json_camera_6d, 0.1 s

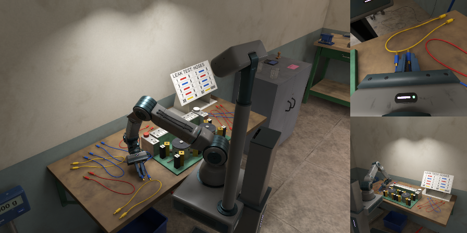R -181 316 1531, 33 87 -36, -91 19 -36, 12. Base. Camera 1094, 1 -86 -52
{"arm": {"position": [-0.181, 0.316, 1.531], "rotation": [0.247, -0.447, -0.860, -0.912, 0.192, -0.362], "gripper": 0.012}, "base": [0.000, 0.000, 0.000]}

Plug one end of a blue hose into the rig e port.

{"arm": {"position": [-0.178, 0.275, 1.520], "rotation": [0.347, -0.431, -0.833, -0.902, 0.091, -0.422], "gripper": 0.000}, "base": [0.000, 0.000, 0.000]}
